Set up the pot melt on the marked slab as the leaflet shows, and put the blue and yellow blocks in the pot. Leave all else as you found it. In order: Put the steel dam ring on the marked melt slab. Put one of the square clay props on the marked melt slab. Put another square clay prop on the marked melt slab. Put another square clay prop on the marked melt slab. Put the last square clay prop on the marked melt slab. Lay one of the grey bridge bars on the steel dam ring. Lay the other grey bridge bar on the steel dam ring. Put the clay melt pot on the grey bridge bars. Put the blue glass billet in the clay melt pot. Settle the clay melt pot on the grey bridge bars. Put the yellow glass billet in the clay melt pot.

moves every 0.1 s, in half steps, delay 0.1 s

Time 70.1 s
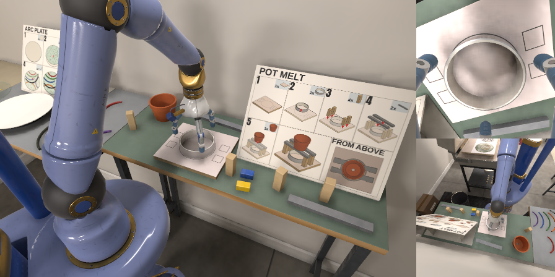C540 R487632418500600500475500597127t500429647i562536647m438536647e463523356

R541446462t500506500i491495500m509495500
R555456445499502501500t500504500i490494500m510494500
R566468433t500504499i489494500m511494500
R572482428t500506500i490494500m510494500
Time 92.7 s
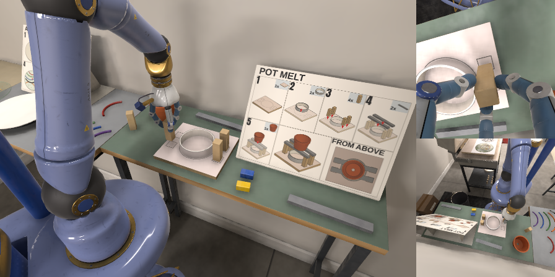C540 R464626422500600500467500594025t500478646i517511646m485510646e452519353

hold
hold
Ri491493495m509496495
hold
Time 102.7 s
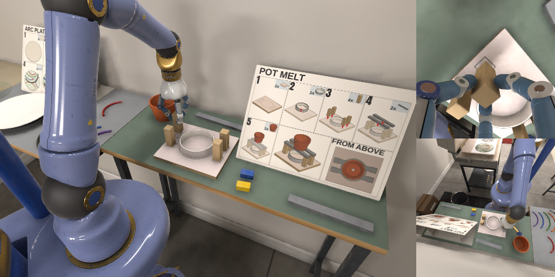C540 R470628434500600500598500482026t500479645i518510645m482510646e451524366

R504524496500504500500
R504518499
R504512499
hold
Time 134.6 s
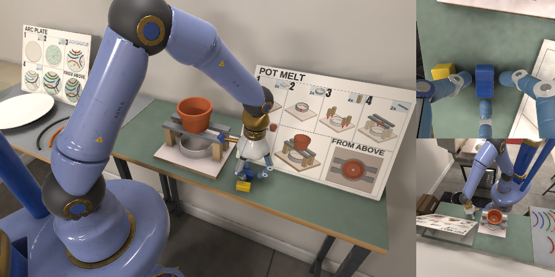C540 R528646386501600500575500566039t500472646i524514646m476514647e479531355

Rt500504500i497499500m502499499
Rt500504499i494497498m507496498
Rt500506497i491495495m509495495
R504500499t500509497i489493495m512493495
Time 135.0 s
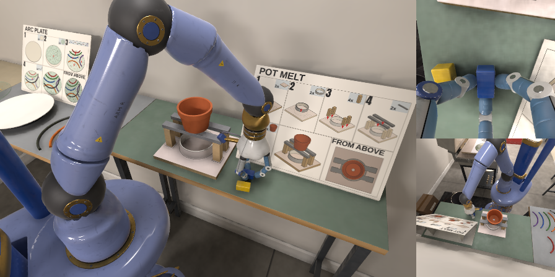C540 R528646386501600500575500566024t500479646i518511646m484509646e479531355

R504490499t500507497i492495496m508496496
R504476499m507496497
R503456500
R501438501i492495496
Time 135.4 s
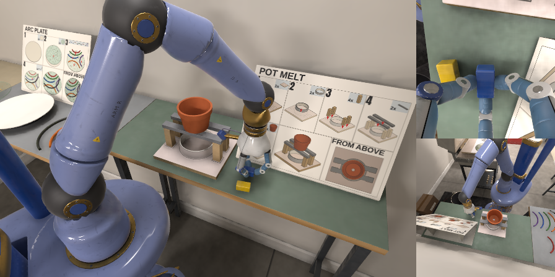C540 R528641386501600500575500566021t500481646i517510646m485509645e478529354

R497422506t500507497m508495496
R492412511i491494496
R484410516
R477412523500500503500
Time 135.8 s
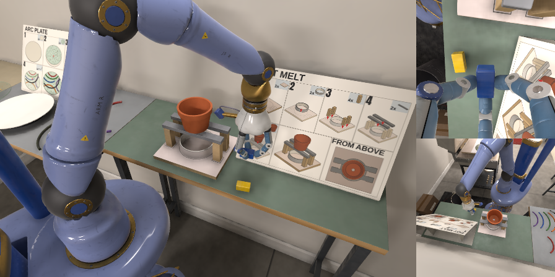C540 R526623388501600500575499566021t500481646i516510646m485508646e469524350

R468416530
R458424537
R448434544
R442442550
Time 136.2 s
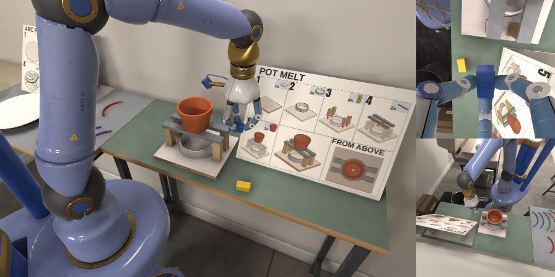C540 R517604395501600500575499567021t500481646i516510646m485508646e459520347

R438452554
R435460557
R431470558
R431478558
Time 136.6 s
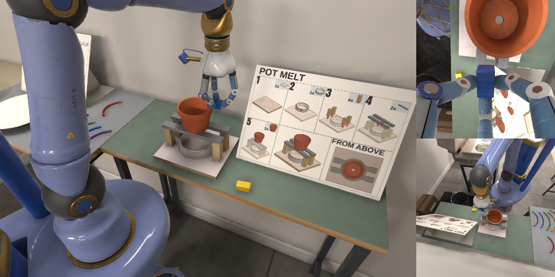C540 R502593407500600500575500567021t500481646i516510646m485508646e452518346

R436498552
R449520542
R470534524
R492536508
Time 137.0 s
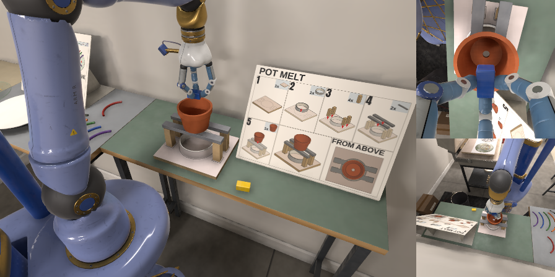C540 R488594418500600500575500567021t500481646i516510646m485508646e450518348

R501524501
hold
R504502499i492493496m509495496
hold
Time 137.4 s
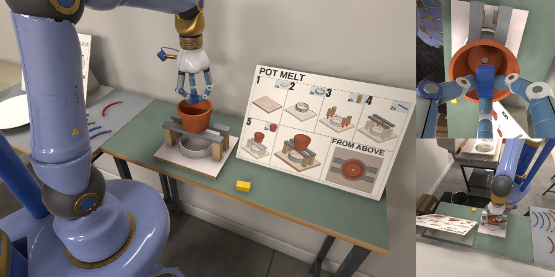C540 R487598418500600500575500567021t500481646i516510646m485508646e450518349

hold
hold
R503518497
R500532497
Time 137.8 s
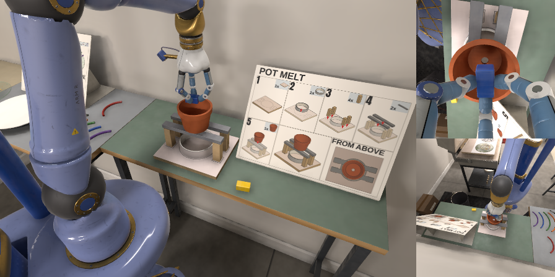C540 R487598418500600500575500567021t500480646i517509646m486508645e450518349

R500538497
R501538499
R504530499
R504522499
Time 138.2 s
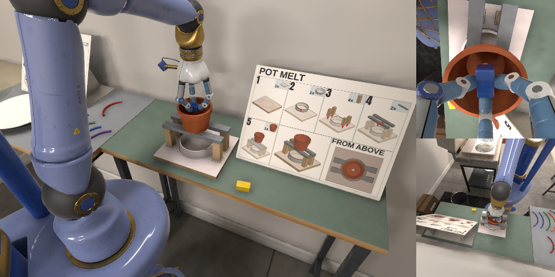C540 R487606418500600500575500567021t500480646i517509646m486508645e451518350

R504512499
hold
hold
Rt500506498i493496497m505496497
Rt500502499i498498499m502499499
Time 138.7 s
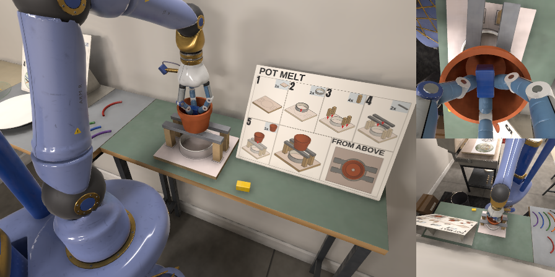C540 R487608418500600500575500567021t500480646i517509646m486508645e451519351

Rt500499500i501500500m499500500
Rt500499500i501500500m499501500
Rt500498500i502501500m499501500
Rt500498500i502501500m498501500
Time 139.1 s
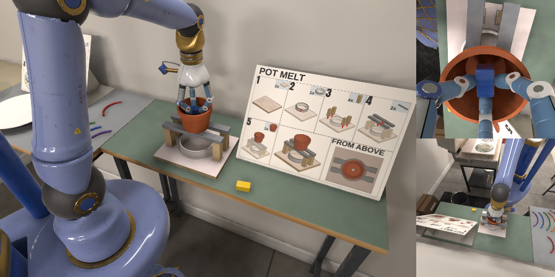C540 R487608418500600500575500567025t500478646i519510646m484509646e451519351

Rt500497500i503501500m497502500
Rt500498500i502501500m496503500
Ri502501500m496502500
Ri501502500m496502501
R504500499i502502500m496502501
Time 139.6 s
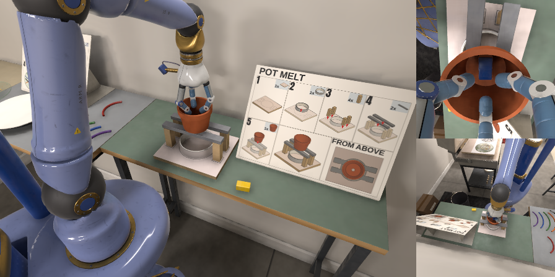C540 R487608418500600500575500567030t500476646i520511646m482511645e451519350

R504488499m495502502
R506472497i502501501m495502501
R511452491m498501500
R521444479t500499500
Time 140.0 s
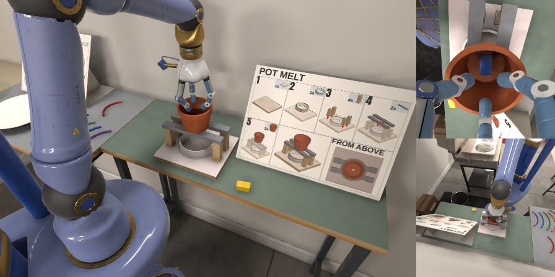C540 R487603418500600500575500567035t500476646i522513646m477513647e450518349

R542464452500498500500m501500500
R562494429
R571518421499498501500
R571534421499496501500
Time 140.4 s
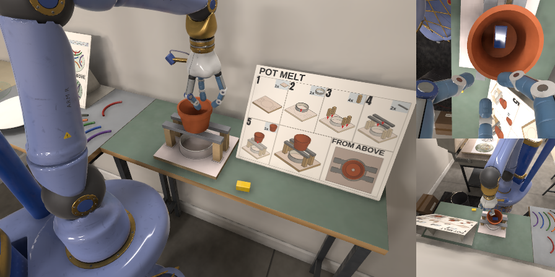C540 R497596406500600501574499567035t500475646i522513647m478513646e448517345

R569544422
R566550422499498499500
R562556429499496499500
R559564432
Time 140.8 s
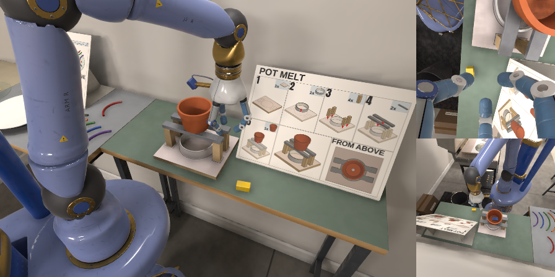C540 R511606389500600500572500569035t500475646i522513647m478513646e452517343

R554574441500498500500
R545584449500498500500
R534590463499498499500
R521586476499498499500
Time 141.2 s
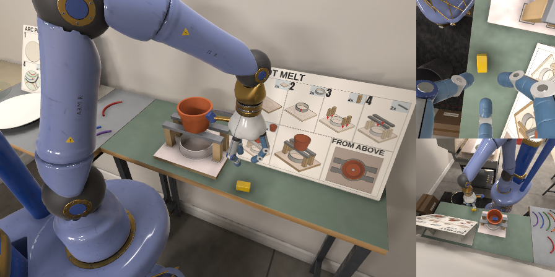C540 R522623376499600500571500571035t500475646i522513647m478513646e461520344

R511568489
R506548497
R503528500
hold
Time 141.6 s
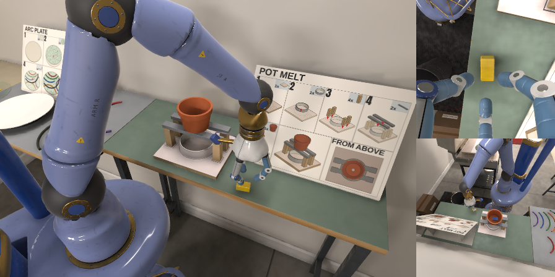C540 R523636374500600500570500571035t500475646i522513647m478513646e469523347

hold
hold
R506516503t500497500i502501500m497501500
R507532504500498500500t500493500i505503500m494503500
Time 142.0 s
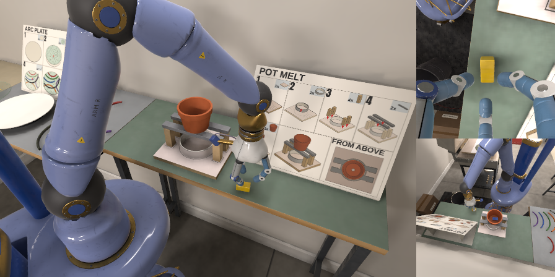C540 R523636374500600500570500571035t500475646i522513647m478513646e470524347

R507538504t500494500
R504536501
R503530500
R504522499
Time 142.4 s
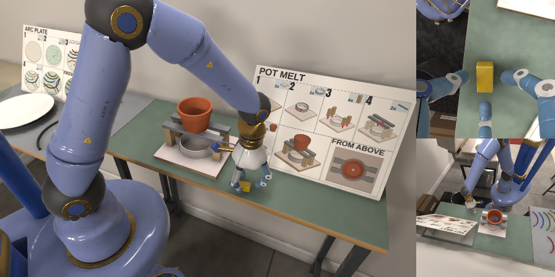C540 R524644375500600500570500572047t500468646i527515647m473516647e474526349

R504512499
hold
R503504500
hold
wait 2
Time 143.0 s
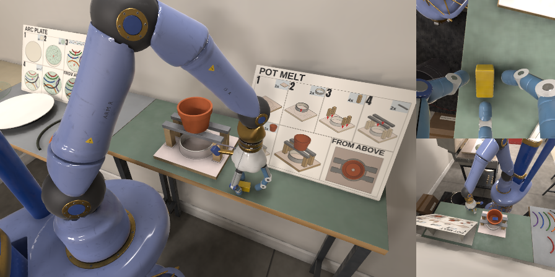C540 R524646375500600500570500572048t500468646i527516647m472516647e475527350

Rt500505500i495497500m505497500
Rt500511500i490494500m510495500
Rt500512500i489494500m510494500
Rt500511500i490494500m510494500
Rt500503499i495497498m505497498
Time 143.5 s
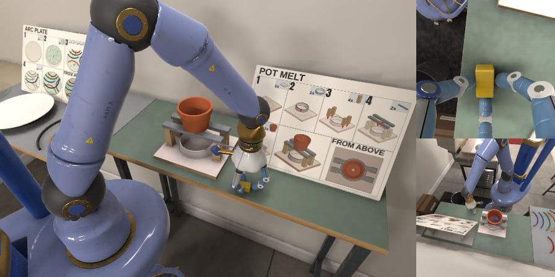C540 R524646375500600500570500572027t500479647i519511647m481511647e475527350

Rt500505497i491495495m508496496
Rt500508496i489493493m510495494
Rm508496496
R504494499t500505498i494496497m504498498
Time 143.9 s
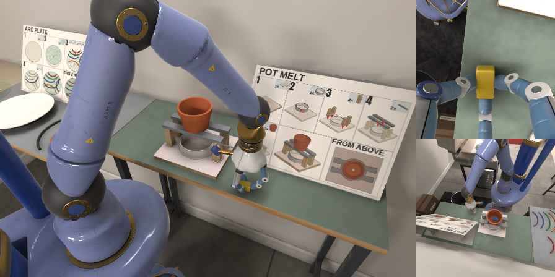C540 R524646375500600500570500572022t500480646i516510646m484509645e475527350

R504482499i494495497
R503466500
R501446501
R499430507
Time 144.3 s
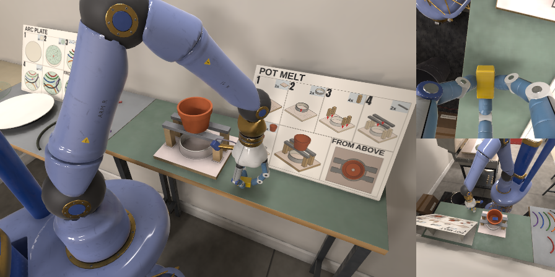C540 R524639375501600500570500572022t500480646i516510646m484509645e473525349

R493416516
R484412524t500506497i492494496m506497497
R477414531t500507497i491493495m507496497
R469420542t500508497
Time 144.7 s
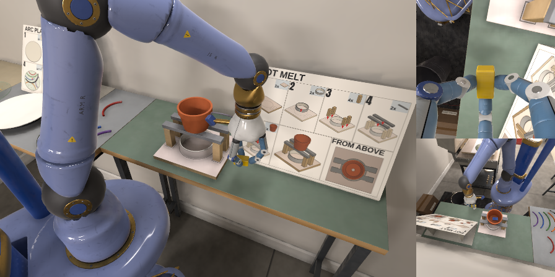C540 R520620379501600500570499572022t500480646i516510646m484509645e462520345

R463428551i491492495m507496497
R456434558
R452444562
R449452568
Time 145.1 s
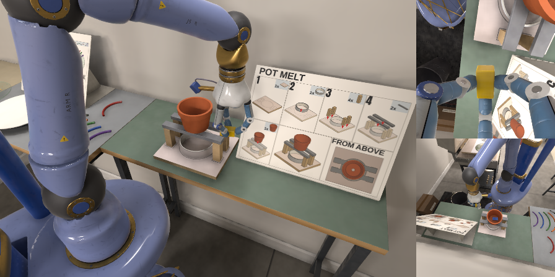C540 R510604391501600500570499572022t500480646i516509646m484509645e453518343

R448456569
R444460571
R442466572
R446482568
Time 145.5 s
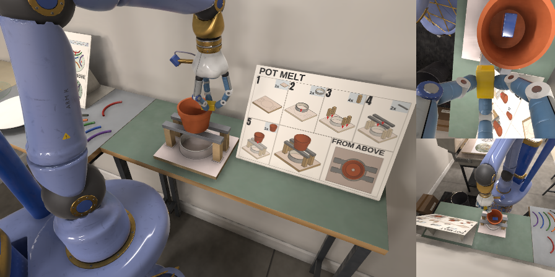C540 R497594406501600500570500572022t500480646i516509646m484509645e449517344

R452504562
R466522545
R486532523t500505498i495494497m503498499
R499530504t500506497i494493496m504498498
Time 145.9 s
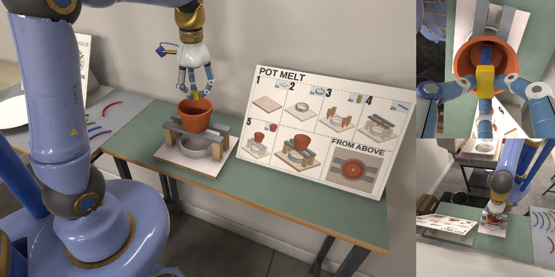C540 R488595418500600499570500572022t500480646i517509646m484509645e449518348

Ri495494497m503498499
R504504499i494494497
hold
hold
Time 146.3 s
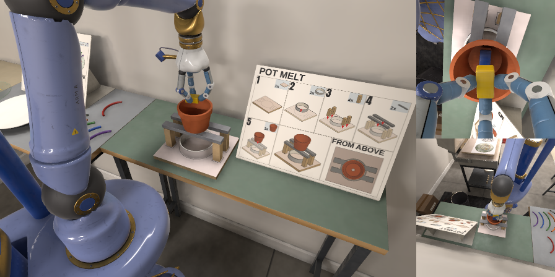C540 R487597418500600500570500572022t500480646i517509646m484509646e450518349

R504518499i493493496m504497498
R503534497
R503540497t500507497
R503540497i492493496m505497498
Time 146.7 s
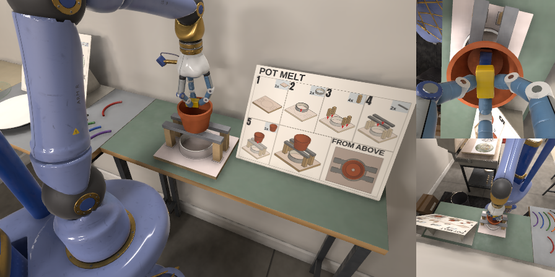C540 R487602418500600500570500572022t500480646i517509646m484509645e450518349

R503532497t500508497
R503522500i491492495m506496497
R503512500
hold
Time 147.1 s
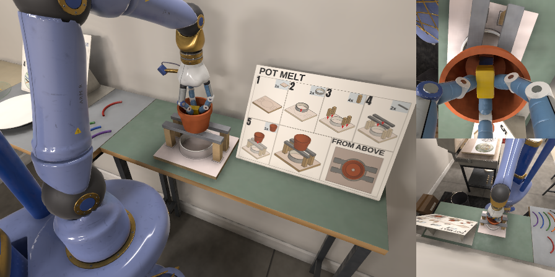C540 R487608418500600500570500572022t500480646i517509646m484509645e452519351

hold
R504502499t500506497i493494496m504497498
Rt500502499i498498499m501499499
Rt500499500i501500500m499500500
Rt500499500i501501500m499501500
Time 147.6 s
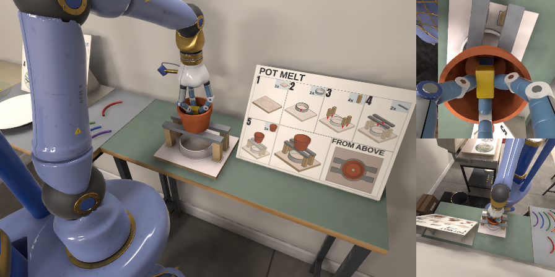C540 R487608418500600500570500572023t500480646i517509646m484509645e452519351

Rt500498500i502501500m498501500
Rt500498500i502501500m498501500
Rt500498500i502501500m498501500
Rt500499500m498501500
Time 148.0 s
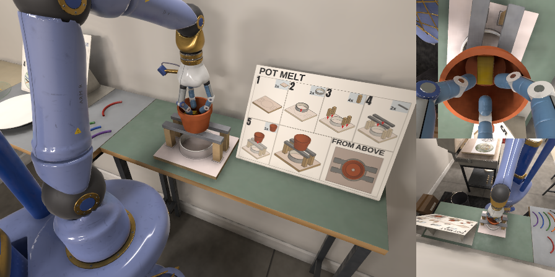C540 R487608418500600500570500572028t500477646i519511646m482510645e451519351

R504500499
R504484499m498502501
R504468499
R504464499t500499500i501501500m498502501
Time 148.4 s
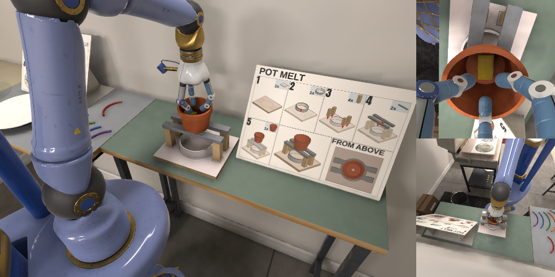C540 R487605418500600500570500572030t500476646i520511646m481511646e451518350

R504470499
R506482500i501501500m498501500
Rt500499500i501501500
Rm499501500
